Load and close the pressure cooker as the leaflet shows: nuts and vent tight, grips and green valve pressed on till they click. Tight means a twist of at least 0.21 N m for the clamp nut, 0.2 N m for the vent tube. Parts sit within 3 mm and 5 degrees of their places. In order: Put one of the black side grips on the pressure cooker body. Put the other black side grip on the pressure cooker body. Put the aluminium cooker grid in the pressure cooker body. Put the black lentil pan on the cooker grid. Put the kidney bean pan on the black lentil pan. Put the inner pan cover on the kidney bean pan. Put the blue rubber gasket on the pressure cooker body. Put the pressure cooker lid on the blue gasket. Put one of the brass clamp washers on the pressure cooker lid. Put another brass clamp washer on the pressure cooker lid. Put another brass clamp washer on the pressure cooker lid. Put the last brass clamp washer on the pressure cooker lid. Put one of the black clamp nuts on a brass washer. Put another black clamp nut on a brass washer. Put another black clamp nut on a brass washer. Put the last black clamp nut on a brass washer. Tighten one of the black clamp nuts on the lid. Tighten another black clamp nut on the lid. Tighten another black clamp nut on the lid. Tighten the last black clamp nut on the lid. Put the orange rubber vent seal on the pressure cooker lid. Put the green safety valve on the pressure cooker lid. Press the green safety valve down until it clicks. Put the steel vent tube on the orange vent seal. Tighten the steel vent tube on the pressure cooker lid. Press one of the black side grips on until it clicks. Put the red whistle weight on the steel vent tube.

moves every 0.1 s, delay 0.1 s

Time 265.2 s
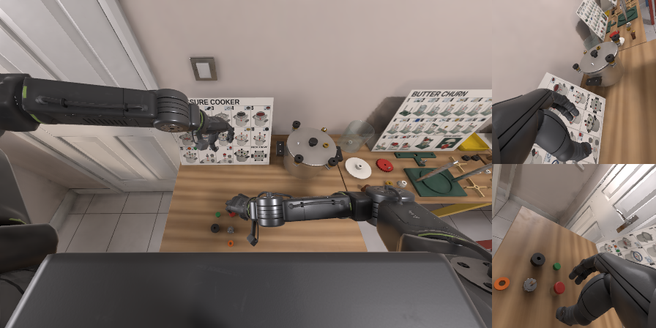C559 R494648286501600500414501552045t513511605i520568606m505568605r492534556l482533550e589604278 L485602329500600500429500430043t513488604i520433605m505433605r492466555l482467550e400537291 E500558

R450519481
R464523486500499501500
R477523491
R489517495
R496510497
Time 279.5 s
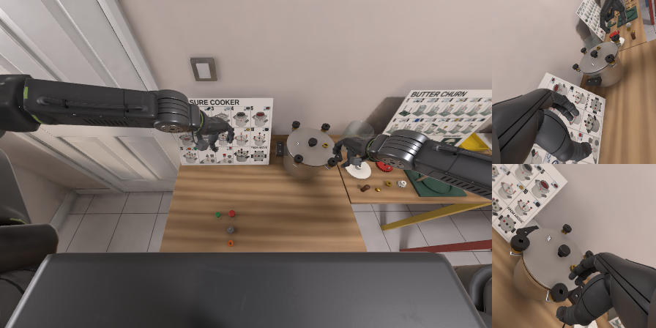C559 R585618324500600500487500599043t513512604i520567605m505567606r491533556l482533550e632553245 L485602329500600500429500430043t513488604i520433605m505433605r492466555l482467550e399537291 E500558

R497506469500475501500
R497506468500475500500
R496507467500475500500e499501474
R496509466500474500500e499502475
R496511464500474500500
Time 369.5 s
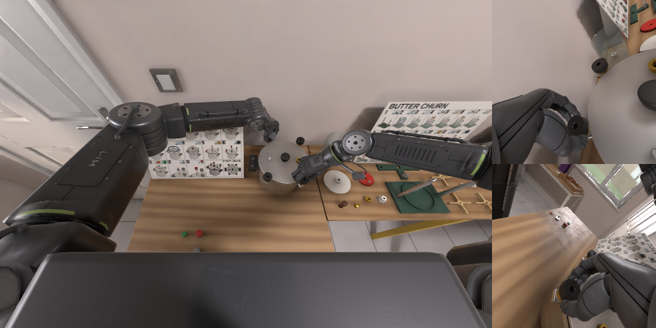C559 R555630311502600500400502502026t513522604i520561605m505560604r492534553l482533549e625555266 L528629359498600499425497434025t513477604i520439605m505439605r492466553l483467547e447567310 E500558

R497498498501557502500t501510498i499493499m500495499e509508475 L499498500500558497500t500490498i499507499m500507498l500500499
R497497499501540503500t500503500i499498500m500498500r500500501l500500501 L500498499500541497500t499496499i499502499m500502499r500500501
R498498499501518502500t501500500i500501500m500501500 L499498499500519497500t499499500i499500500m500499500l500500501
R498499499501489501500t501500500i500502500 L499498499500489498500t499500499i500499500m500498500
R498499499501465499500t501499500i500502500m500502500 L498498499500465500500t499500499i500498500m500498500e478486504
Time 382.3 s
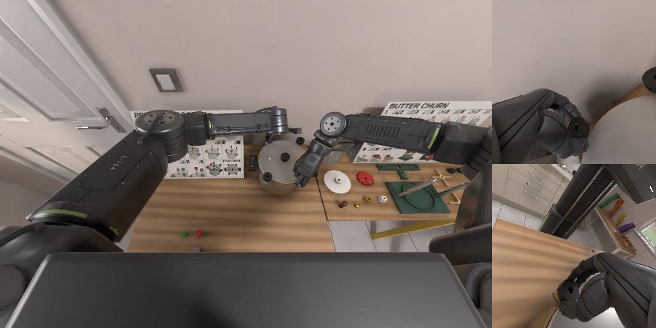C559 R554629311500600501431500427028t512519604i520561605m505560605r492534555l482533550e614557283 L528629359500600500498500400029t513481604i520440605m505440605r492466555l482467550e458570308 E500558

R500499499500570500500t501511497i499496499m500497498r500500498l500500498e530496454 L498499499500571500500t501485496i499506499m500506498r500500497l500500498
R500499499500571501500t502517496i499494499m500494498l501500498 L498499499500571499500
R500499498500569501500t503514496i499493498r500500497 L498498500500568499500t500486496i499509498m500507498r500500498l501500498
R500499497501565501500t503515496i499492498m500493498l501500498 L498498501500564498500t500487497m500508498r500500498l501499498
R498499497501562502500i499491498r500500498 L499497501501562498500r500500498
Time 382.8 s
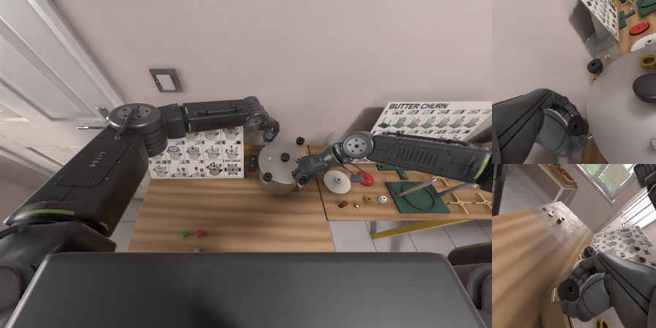C559 R555630312502600500401502510025t511522604i520560605m505558604r492534553l483533548e625555266 L528630359498600499419498441026t513478604i520439605m505440604r492466552l482467547e446567310 E500558

R497498497501557502500t502510498i499493499m500495499e509508475 L499498501500558497500t500490498i499507499m500506499l500500499
R497498498501540503500t501503500i500498500m500498500r500500501l500500501 L500498499500541497500t499497499i500502500m500502500r500500501l500501500
R497498499501519502500t501500500i500501500m500501500 L500498499500519497500t499499500i500501500m500499500l500501501
R498499499501490501500t502499500i500502500 L499498499500489498500t498500500i500499500
R498499499500466500500t502499500i500503500m500502500 L498498499500465500500t499500500i500498500m500498500
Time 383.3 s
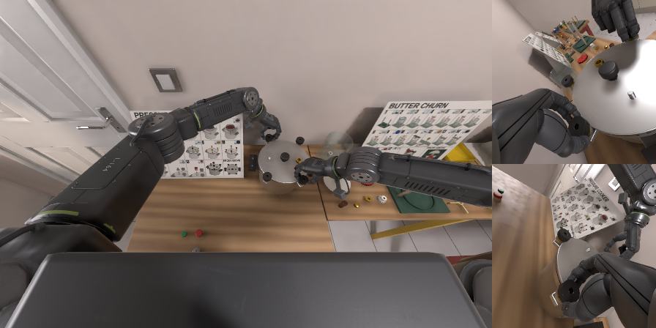C559 R554630312500600500422500563028t510520604i520561605m505559605r492533553l482533548e628557257 L528629360500600500400500495028t515480605i520439605m505440605r492466552l482467547e454572308 E500558

R498499499500450499500t502499500i500503500m500503500 L498499498500449500500t499500499i500497500m500497500
R498498500500442500500t501498500m500503500 L499500496500443499500t499502499i500497500m500496500e480489502
R498498500501437501500t500498500i500501500 L500500496500439498500m500498500e491501499
R497498500500433502500t500498500 L500499497501434498500t500503500r500500501l500500501
R497498499500429502500i500499500r500500501l500500501 L500497499501429499500t500501501i500502500m500501500r500500502
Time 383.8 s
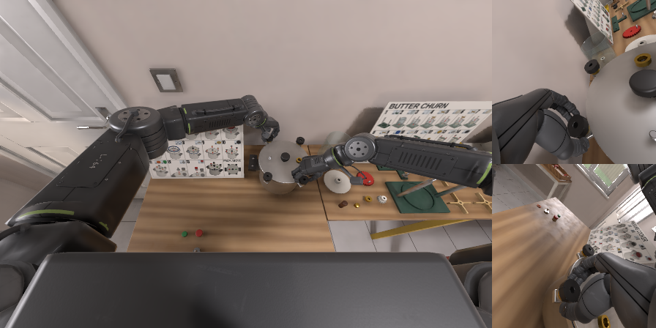C559 R555630312502600501400502499033t512518604i520564605m505563605r492533553l482533548e626556265 L528630359499600499426498433034t513482604i520435605m505437605r492466552l482467547e446569309 E500558

R497498499499426501500t501499500 L500497500502426499500t500501501l500500501
R497498499499431500500t501502500i500498500m500498500r500500502l500500502e465502550 L500497500502430499500t499498500i500503500m500503500r500500503l500500502e546501498
R498498499499451500500i500499500m500499500 L499498499502451500500m500501500r500500502e538493500
R498499499500480499500t501507499i500498500m500497500r500501500l500501500e486492519 L499498499502479501500t500492499i500504500m500503500r500499500l501500500
R500499498500516499500t500502500i500496500m500497500r500500501l500500501 L498499498501516501500t500500501i500501500m500501500r500499500l500500501e491489504
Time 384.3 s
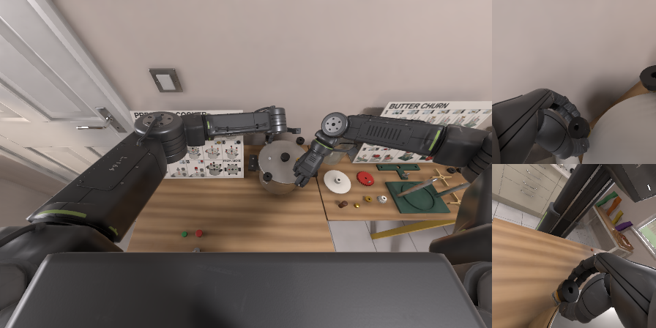C559 R554630311499600500436500423031t512519604i520562605m505562605r492533555l482533550e615558282 L528629359501600500504500400031t512482604i520438605m505439605r492467555l482467549e457571308 E500558

R500499498500545499500t500503500i500499500m500499500r499500500l500500501 L498499498500545501500t501495499i500502499m500502499l501500500
R500499498500564500500t501509498i499497499m500497499r500500498l500500499e529496459 L498499498500564500500t501489498i499505499m500504499r500500498l500499498
R500499499500572500500t503516496i499494499m500494498l501500498 L498499499499571500500t501484496i499507499m500506498l501500498
R500499499500571500500 L498498499500570499500t500487496l500500498
R500499498500568501500t504515497i499492499m500494499r500500498l501500498 L498498500500567499500t500486496i499510498m500509498r500500498l500500498
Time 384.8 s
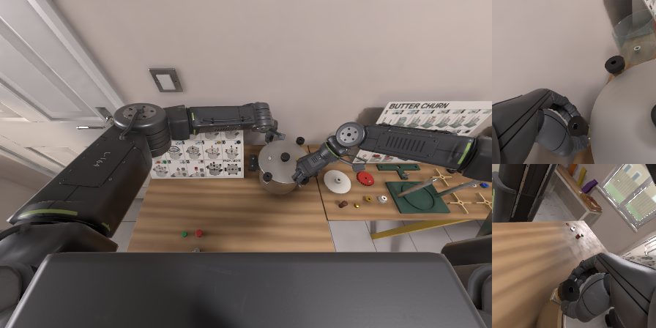C559 R554630312501600501403502477025t511522604i520560605m505558604r492534553l482533548e622556273 L528630359498600499443498418026t514478604i520440605m505440605r492466553l483467548e449567310 E500558

R499499497500564502500r500500498 L498498501501563498500t499487497r500500498
R498499497501562502500t503514496r500500498l500500498 L499498502501562498500r500500498l500500498
R497498497501554502500t502509498i499494499m500496499l500500499e508510476 L499498501500555497500t499491498i499506499m500506499
R497498498501537502500t501502500i500498500m500499500r500500501l500500501 L499498499500538497500t500497499i500501500m500501500r500500501l500500501
R497499499501513502500t501500500i500501500m500500499 L499498498500513497500t500499499i500499500m500499500
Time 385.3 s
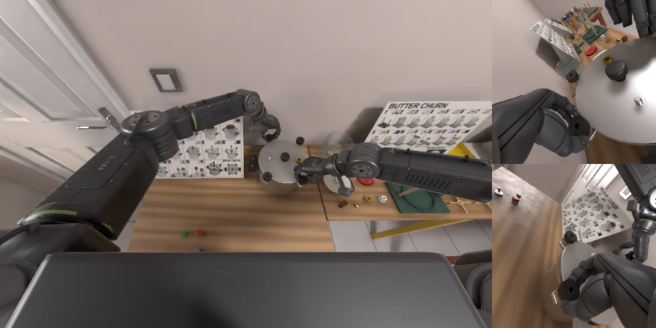C559 R555630312501600499418501557025t511522604i520561605m505559605r492534551l482533546e628555259 L528629360498600500401498487026t514479604i520440605m505441605r492466551l482467545e451571309 E500558

R498499499501484501500t501500500i500502500m500501500 L499498498500484499500t500499500m500498500
R498500499501462500500t501499500i500503500m500502500 L498499498500461500500t499500500i500499500m500497500e476484504
R498499500501448500500t501499500i500503500m500503500 L498499498500448500500t500501500i500498500m500497500e477479505
R498498500500441500500t501497500i500503500m500504500 L499500496500442499500t500503500i500496500m500496500e483490502
R497498500500437501500i500501500 L500500496500438498500t500502500m500498500e495504499
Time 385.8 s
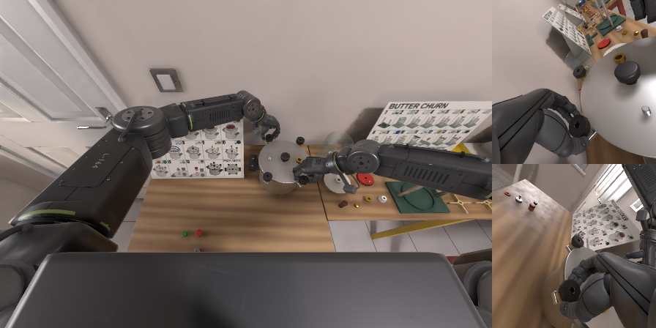C559 R555630312501600500405501530031t512519604i520564605m505562605r492534552l482533548e628556260 L528630360498600500410498457032t513481604i520437606m505437605r492466552l482467547e448569310 E500558

R497498500500432501500t501496500r500500501l500500501 L500499498500433498500t500503500
R497498499500428501500t500499500i500498500m500499500r500500502 L500497500502428498500t500501500i500502500m500502500r500500502l500500501
R497498499499426501500t500499500l500500501 L500497500502425499500m501501500
R497498499499434500500t500503500i500496500m500497501r500500502l500500502e466500548 L500498499502433499500t499498500i500505500m501504500r500500503l500500503e545504497
R498498499499456500500t501504500i500499500m500499500l500500501 L500498498502456500500t499497500i500502500m500501500
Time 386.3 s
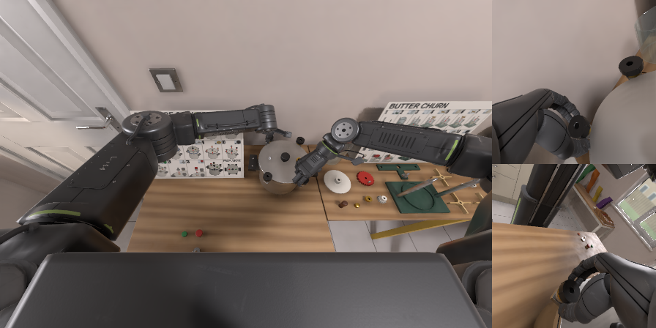C559 R554630312500600501420500440034t512516604i520563605m505563605r492534554l482533549e620558276 L528629359500600499480499402034t513483604i520436606m505437605r492466554l482467548e451571309 E500558

R499499499500487499500t500501500i500499500l500500501e490492514 L499498498501487501500t499500500i500502500m500501500e512491501
R500499498500523499500t500501500i500499500m500499500 L498499498501522501500t500499500i500502500m500501500
R500499498500550499500t500506499i500496500m500496500r500500499 L498499499500550501500t501493499i500505499m500504499r500500499l500500499e467489504
R500499498500566500500t501512498i499493499m500494499r500500498l500500498e530495457 L498499499500566500500t501487497i499507498m500507498r500500497l500500498
R500499499500571500500t502515496i499492498m500493498r500500497l501500498 L498499498499571500500t501484496i499508498m500508498l501500498
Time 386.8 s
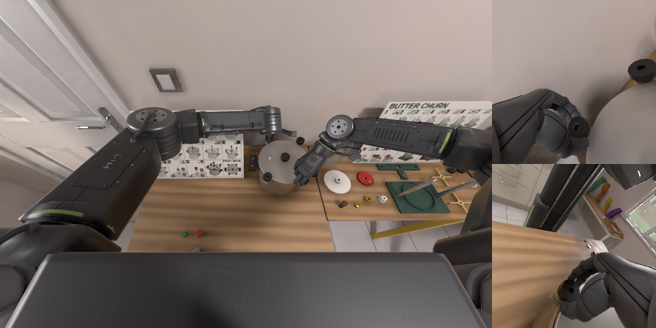C559 R554630312500600501417501445028t512520604i520561606m505560605r492534555l482533550e617556279 L528630359499600500475500403027t513480604i520440605m505440605r492466555l482467549e454569309 E500558

R500499499500570501500 L498498499500569499500t500486496i499508498l501500498
R500499499500567501500t503516496i499490498m500493498r500500498l501500498 L498498500500566498500i499510498m500508498r500500498l501500498
R499499497501564502500r500500498 L498498501501563498500t500488497m500509497r500500498
R498499497501561502500t502514496r500500498l500500498e511509469 L499498501501561498500r500500498l500500498
R497498497501552502500r500500498l500500498 L499498500500553497500r500500498l500500498
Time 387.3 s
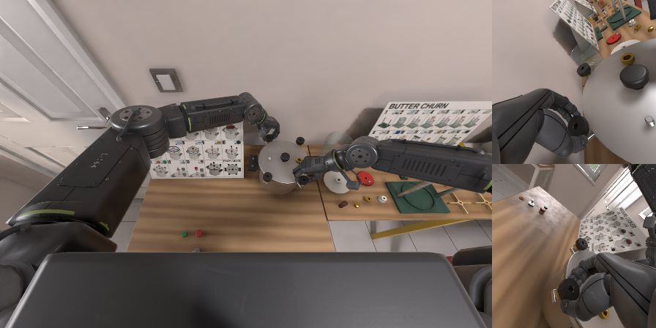C559 R555630312502600500406502534025t512522604i520561605m505558605r492533551l483533547e627555263 L528630360498600500408498461026t513478604i520440605m505440605r492466551l483467546e447568310 E500558

R497498499501535502500t503512497i499492498m500494498r500500498 L500498499500536497500
Rt504511498m500495499r500500498l500500498 L499498498i499509498m500507498r499500498l500500498
Rt504510498r499501498 Lt498488497i499508498
Ri499494499m500497499l500501499 Lt498488497i499507498m500505498r500499498l500499499
Rt503509498i499496499m500498499l500501499 Lt499490498i499506499r500499499
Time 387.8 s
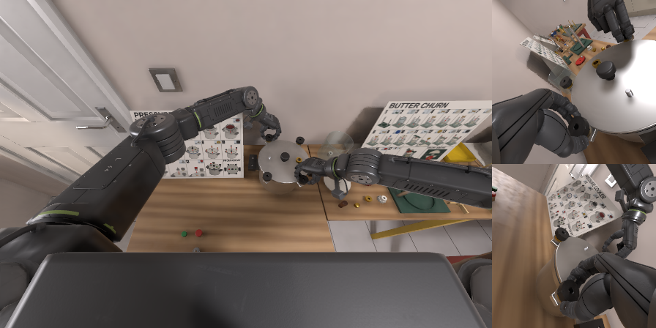C559 R554630312500600500426500567026t512520604i521559605m505558605r492534548l482533544e628557257 L528629360500600500400500500026t513479604i520441605m505441605r491466549l482467544e454572308 E500558

Rr500501499 Lt499491498r500499499
Rt503507499i499497500m500499500 Lt499493498i499505499m500504499
R498499499500499500500t501503500i500499500 L499498498500499500500t500497500i500502500m500502500
R498499499500495500500t500499500i500501500m500501500r500499501 L499498499500495500500t500499500i500500499m500499500
R498499498500481500500t500499500i500501500m500501500 L498498499500481500500t500501500i500499500
R499500498500464499500t500499500i500502500m500502500 L498499499500464500500t500501500i500498500m500498500e476487504
R499500499500450499500t500498500i500503500m500503500 L498499498500450500500t500502500i500498500m500498500
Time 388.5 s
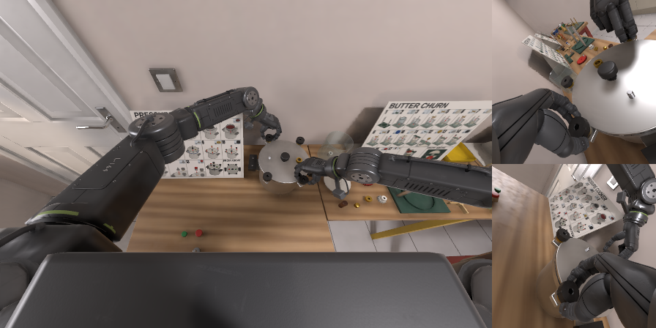C559 R554629311500600500422500562029t512518605i520560605m505559605r492534548l482534543e628557257 L528629360500600500400500494029t513481605i521440605m505440605r492465548l482466543e453572309 E500558

R499499500500442500500t500496500i500504500m500504500 L498500496500443499500t500504500i500497500m500496500e480487503
R498498500500438501500 L499500496500439498500i500497500m500497500e490502499
R497497500500433502500r500500501l500500501 L500499497500434498500
R496497499500430502500t501501500i500499500m500499500r500500503l500499503 L500498499501429498500t500500499i500501500m500501500r500501501
R497498499500427501500m500499500r500499503l500499502 L501497500502426499500t500499500l500500501
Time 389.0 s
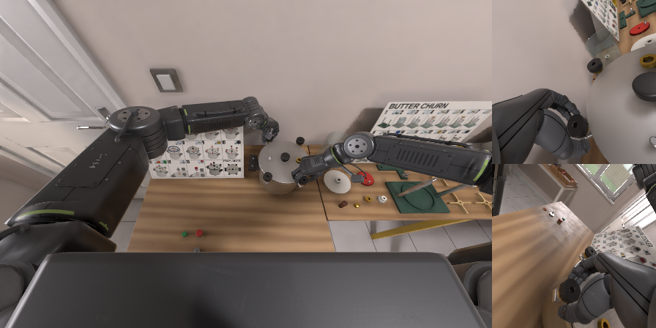C559 R555630312502600500400502492037t511514605i520564605m505564605r492534548l482534543e625557267 L527630359499600499431498428037t513485604i521435605m505436605r492465548l482466543e446569309 E500558

R497498499499429500500t501504500i499497500m500497500r500500506l500499506e465501551 L500498500502428500500t500497500i499503500m500503500r500501508l500501507e546507496
R498499498499449500500i499498500m500499500e471494540 L500497499502448500500t500498500i499502500m500501500r500500507e539498498
R499499499499476499500t501508498i499496499m500497499r500501502l501500502 L499498499502476500500t500493499i499504499m500503499r500500504l500501503
R499499498500513499500t500503500i500496500m500497500r500500501l501500501 L498498499501513501500t500497500i500504500m500503500r500500502l500500501e492490503
R499499498500543499500t500505500i500497500e520497474 L498499498500543501500t500496500i500502500m500502500r500500501
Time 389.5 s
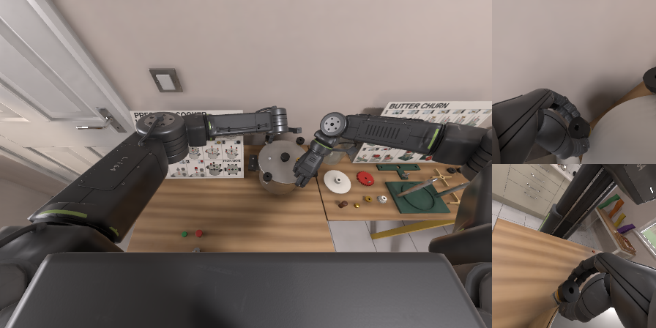C559 R554630311499600500437500422030t513519604i520561605m505561605r492534555l482533550e614557283 L528629359501600500505500400031t513482604i520439605m505439605r492466555l482467549e458571308 E500558

R500499498500563500500t501509498i500495499m500496499r500500498l500500498 L498499498500563501500t501490498i500504499m500504499r500499498l500500499
R500499499500571500500t502515496i499493498m500494498e530495454 L498500498499571500500t500485496i499506498m500506498r500500497l501500498
R500500499500571501500 L497499499500570499500i499507499
R500499498500568501500t504515496i499492498m500493498r500500498l501500498 L498498501500567498500t499487497i499509499m500509498r500500498l501499498
R500499498500564501500i499491498r500500498 L498498501501563498500i499510498r500500498l500500498
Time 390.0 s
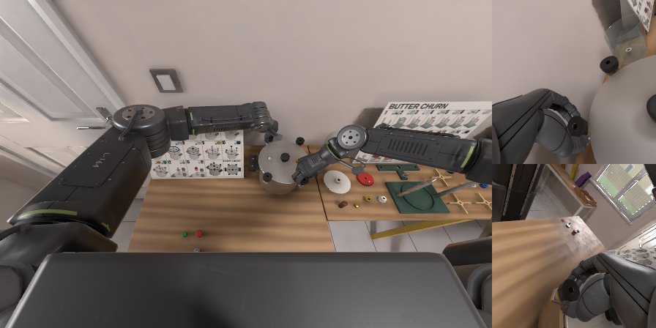C559 R554630312502600500401502485025t511521604i520560605m505558605r492534553l482533548e623555270 L528630359498600499436498423026t514478604i520440605m505440605r492466553l482467548e447567310 E500558

R499499497500562502500r500500498l501500498e512505468 L499498502501562498500m500510497r500500498l500500498
R498498497501556502500t502510498i499493499m500495499l500500499 L499498501500557498500t499491498i499507499m500506498l500500499
R497498498502539502500t500503500i500498500m500498500r500500501l500500501 L499498500500540497500t499497500i500502500m500501500r500500501l500500501
R497498499502516501500t501500500i500501500m500501500 L499498499500516497500t499499499i500499500m500499500
R498499499501486500500t501499500i500501500e499503502 L498499499500486499500t498500499i500498500m500498500
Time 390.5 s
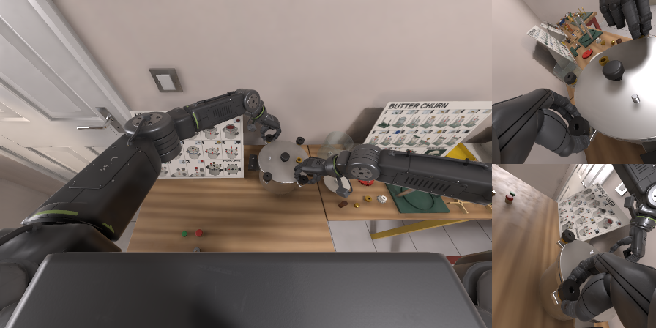C559 R555630312501600499420501561026t511521604i520560605m505559605r492533551l483533546e628556258 L528630360498600500400498492027t515480604i520440606m505441605r492466551l482467546e453572309 E500558

R498499499500463500500t501499500i500502500m500502500 L498499499500463500500t498500499i500498500m500497500
R498499499500448500500t501498500i500503500m500502500 L498499498500449500500t499501500i500497500m500497500
R498498500500442501500t501497500i500504500m500503500 L499499496500442499500t500503500i500496500m500497500e482492502
R498498500500438501500i500502500 L500499496500439498500e493502499
R497498500500433502500t500498500i500499500 L500499497501433498500t499503500i500499500r500500501l500500501
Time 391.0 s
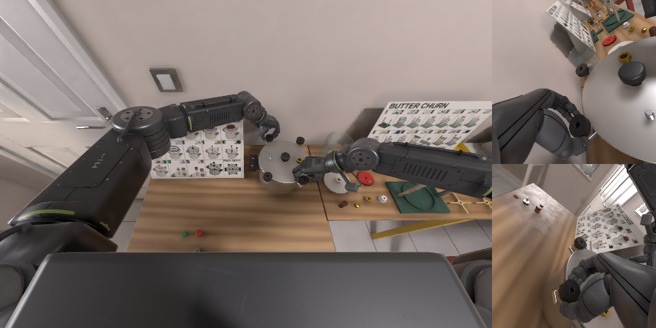C559 R555630311502600500403502523032t512518604i520564605m505562605r492533552l483533547e627557262 L528630360498600500412498452033t514482604i520436606m505437605r492466552l482467547e447568310 E500558

R497498499500429501500t500499500r500500502l500500501e472506549 L501498499502429498500t499501501i500502500m500501500r500500502
R497498499499426501500 L500498500502425499500l500500501
R497498499499432500500t501502500i500497500m500497500r500500503l500500503e465498550 L500497500502431499500t499497500i500504500m500504500r500500503l500500502e546501498
R498499499499453500500t501504500i499499500m500499500l500500502 L499498499502453500500m500502500r500500502
R499499499500483499500t501500500e488491517 L499498498501482500500t500499500
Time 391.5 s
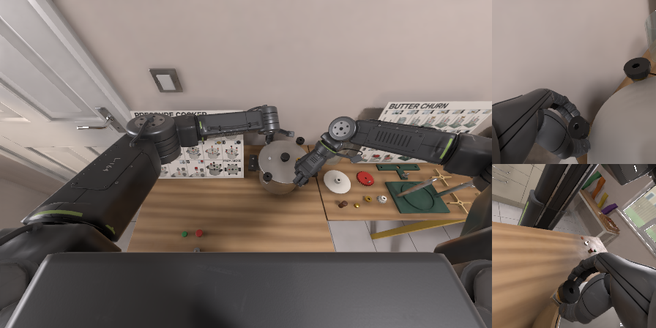C559 R554630312499600501424500435033t512517604i520562605m505563605r492533554l482533549e617559279 L528630359501600499487499401034t513483605i520437606m505437605r492466554l482467548e454573308 E500558

R500499498500518499500t501500500i500499500m500499500 L498499498501517501500i500501500e489493503
R500499498500544499500t500505499i500497499m500497499r500500499 L498499498500544501500t501493499i499504499m500503499r500500499
R500499498500560500500t501512498i500494499m500494499r500500498l500500498 L498499499500560501500t501487497i499507498m500507498r500500498l500500498
R500499499500566500500t501516496i499492499m500493498r500500497 L498499499500567500500t501484496i499509498m500508498r500500497l501500498
R500499499500567501500l501500498e525494457 L498498499500567499500
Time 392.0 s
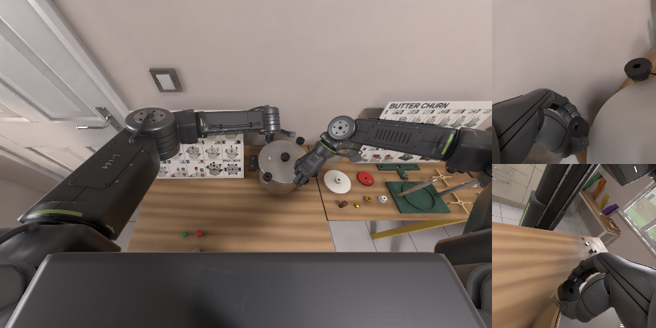C559 R554630311500600501414501449027t512520604i520560605m505559604r492533555l482533549e619556277 L528630359499600500471500404027t514480604i520440605m505441605r492466555l482467549e452569309 E500558

R499499498500562501500t502515496i499491498m500493498r500500498l501500498 L498498500500562498500i499509498m500507498r500500498l501500498
R499498498500545502500r500500498 L499497500501544497500i499510498m500508498r500500498
R498498498r500500498l500500498 L499497500501525497500r500500498l500500498
R498499499501510501500t503514496r500500498l500500498
R498499499t503509498i498494499m499496499r500500498 Li499508498r500500498l500500498
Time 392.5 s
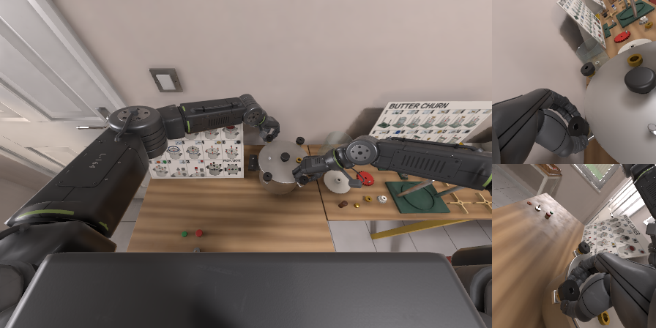C559 R555630311500600500402500520025t512521604i521560605m506559605r492533551l483533546e626555263 L528630360500600500414500449025t513479604i520441605m505441605r492467551l483467546e446569309 E500558

Rt503510498r500500498l500501498 L499498499t499488497m500506498r500500498
R498499499500500500500r499501498 L499498499500500500500t499489497i499506498m500505498l500499498
Lt499490498i499506499m500504499r499499498
Lt499491498
Lt499489498l500499499
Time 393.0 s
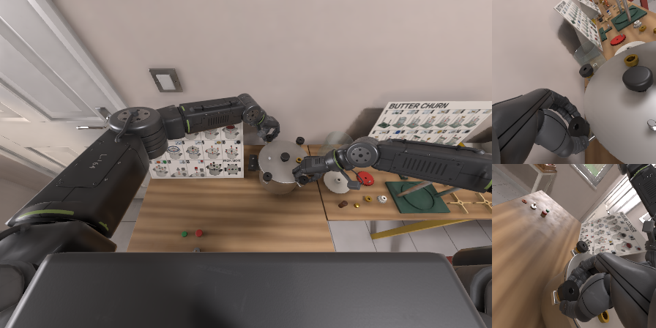C559 R554630312500600500403500522026t513520604i520559605m505558605r492534548l482534544e627555263 L528630360501600500413501451026t514480604i520441605m505442605r492466548l482466543e446569309 E500558

Lt499490498r500499499
Lt499491498i500505499
L498499499t498493498i500504499m500503499r500499500
L497499499t498495499i500503499m500502499r500499500l500500501
Lt498496499i499502499m500501499r500499501
Lt498495499i499503499m500502499
L498499499t499491498i499506499m500504499
Lt499487497i499508499m500507498
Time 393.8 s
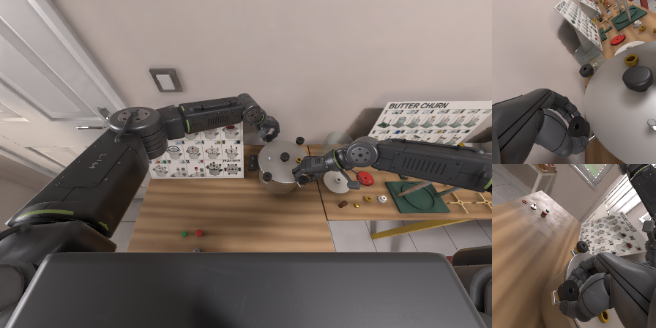C559 R554630312500600500403500522026t513520604i520559605m505558605r491534548l482534544e626555263 L528630360501600500413501451026t513479604i520440605m505441605r492464548l482465544e445569309 E500558

Lt499486496i499509498r500500499
Rt501505499i500497500m500499500 Lt500493499i499504499m500503499
R499499499500498500500t500501500i500500501m500499500 L498499499500498500500t500501500i500499500m500499500r500500501
R499499499500487500500t500499500i500501500m500501500 L498499499500487500500r500500501e500500500
R499499499500468499500t500499500i500502500m500502500 L498499498500468501500t500501500i500499500m500498500
R498500499500450499500t500498500i500502499m500503500 L499499498500450501500t500502500i500499500m500498500e506504499
R498499499500438500500t500497500i500503500m500503500 L500499499500438500500t500503500i500498500m500498500
R497499498500433500500t500498500i500501500m500501500e472505546 L500498499501433499500
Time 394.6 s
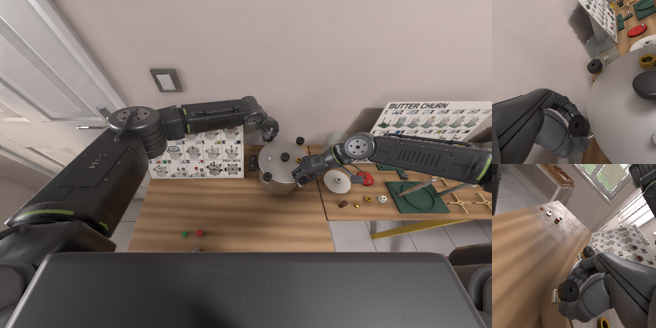C559 R555630312501600501400501496030t513518604i520562606m505561605r491534548l482534544e625555267 L527630360499600499428499430031t513481604i521437606m505438605r492464548l482465544e446569310 E500558

R497498498500431500500r500500502l500500501 L500498499502431499500
R498498498500440500500t500499500m500501500r500499502l500499503e468498544 L500498498502440500500t500501500i499501500r500501502l500501502e543503497
R498498499499460500500r500500504l500499502 L500498498502459500500r500502503l500501503
R499499499m501501500r500500503l500499504 Lr500501502
Rr500500502 Lt499501500r500500502l501501504
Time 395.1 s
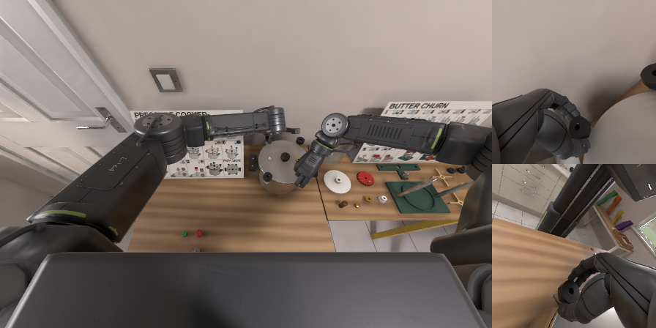C559 R554630311499600501436500423034t513516604i520563605m505563605r492533551l482533546e614556283 L528630360501600500504500400034t513483604i520437606m505437605r492465550l482466545e458572308 E500558

Rt500505500i500494500m500495500r500500504l501500504 Lt499495500i500506500m500505500r500500505l501501504
hold
Ri500494500m500495500 Li500506500m500505500
Rt500499500i500499500 Li500503499m500501499
Rt501509498i499494499m500496499r500500499l500500499 Lt501487497i499508498m500505498r500500498l500500499
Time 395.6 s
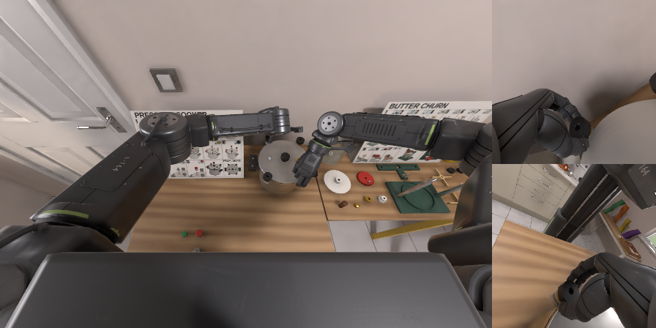C559 R554630311500600500441500419029t513518605i520559606m505559605r492534556l482533550e613556285 L528629360500600500511500401027t512481605i520441606m505442605r492466556l482467550e460571308 E500558

Rt502519495i498490497m500492497r500500498l500500498 Lt502477493i498513496m500509496l500500498
Rt502527491i498485495m500488495r500500497 Lt503473490i498515495m500511496r500500497
Rl501500498 Lt503474491l501500498
Rt502526491i498485496m499488496r500500498l501500498 Lt503474491i499516496r500500498l501500498
Rr500500498 Lt502476492i499514496m499509497r500500498
Rr500500498l500500498 Lt502481494i498512497m499507498r500500498l500500498
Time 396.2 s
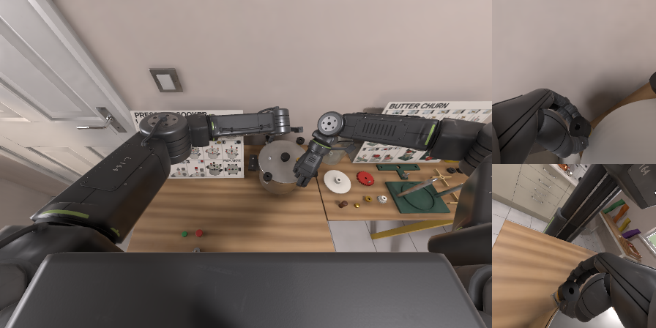C559 R554630311500600500441500419025t513520604i520558605m505557605r492533552l483533547e613556285 L528629360500600500511500401024t512480604i521442606m506444604r492466552l483467547e460572308 E500558

Lr500500498l500500498
Rr500500498l500500498 Lr500500498
Lr500500498l500500498
hold
Rr500501498l500501498
L499500499t503481495r499499499l500499499
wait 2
R499499499500507500500i498485495r500501499l500501500 L500500499500507500500
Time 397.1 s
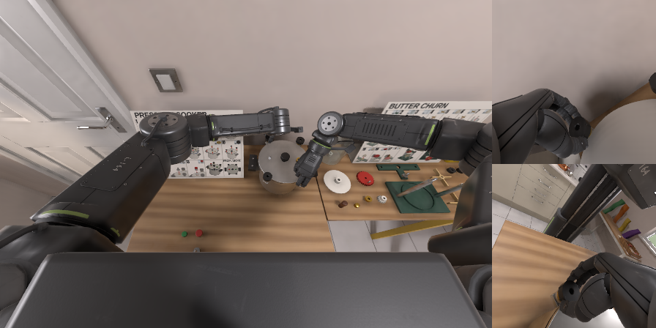C559 R554630311500600500441500419025t513521604i520558606m504557605r492534548l482534543e613556285 L528629360500600500510500401025t512480604i520442606m505443604r491465548l482466543e460572308 E500558

R499499500500515500500 L500500499500515500500r500499499l500499499
R499499500500521500500 L500500499500521500500t504479494
R499499500500523500500 L499500499500523500500t504477492i499514496m500508497r500499499l500499500
R499499499501524500500r499501500 L499500499500524500500t504474491i499515496m500509497r500499500e484496502
R499499499501524500500 L499500499500524500500t504473490i498516495m500510496
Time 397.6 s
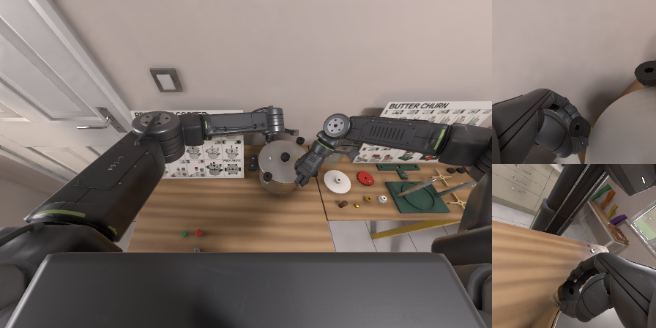C559 R554630312500600500425500434024t512520604i520558605m504557605r492535547l482535543e616556282 L528630360500600500489500401025t512480604i520442606m505444604r491464547l482465543e456571309 E500558

R499499499500524500500 L500500499500524500500i498516495
R499499499500524500500e510496486 L500500499500524499500t504474491
R499499500500524500500 L500500499500524499500
R499499499500523500500 L499500499500523499500
R499499499500517501500 L499500499500517499500
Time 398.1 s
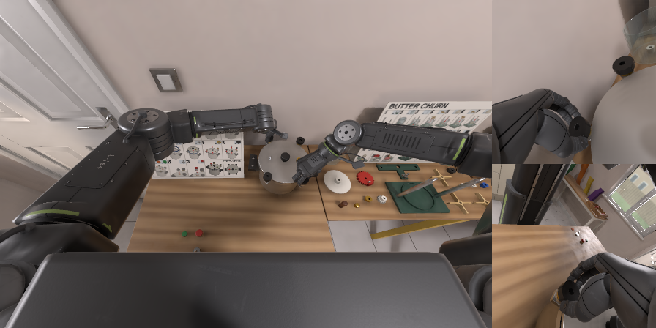C559 R554630312500600500408500462024t512520604i520557605m504557605r491536547l482535543e621555275 L528630360500600500457500410024t512479604i520442606m505444604r491464547l481465543e450570309 E500558

hold
hold
L500500499500501500500
Lt504475491i498515495m500509497
hold
hold
